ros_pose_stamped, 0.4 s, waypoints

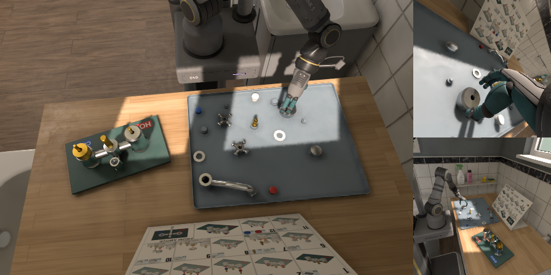R 330 254 894, 0 0 -100, 78 -63 1, 59, tips 12 3 104, 20 75 106, 5 75 106. Base. Camera 747 -16 1600, -42 0 -91, 7 100 -3
pose: {position: {x: 0.3298, y: 0.2545, z: 0.8939}, orientation: {x: 0.903, y: 0.430, z: 0.001, w: 0.003}}
gripper: {position: 0.0592}
thumb: {thumb_x: 0.0124, thumb_y: 0.0031, thumb_z: 0.1044}
index: {index_x: 0.0200, index_y: 0.0747, index_z: 0.1056}
middle: {middle_x: 0.0051, middle_y: 0.0752, middle_z: 0.1056}
base: {forward: 0.0000, left: 0.0000, turn_left: 0.000}

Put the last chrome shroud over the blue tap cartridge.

pose: {position: {x: 0.3307, y: 0.2547, z: 0.8663}, orientation: {x: 0.903, y: 0.430, z: 0.001, w: 0.003}}
gripper: {position: 0.0594}
thumb: {thumb_x: 0.0125, thumb_y: 0.0022, thumb_z: 0.1044}
middle: {middle_x: 0.0051, middle_y: 0.0750, middle_z: 0.1055}
base: {forward: 0.0001, left: 0.0000, turn_left: 0.000}
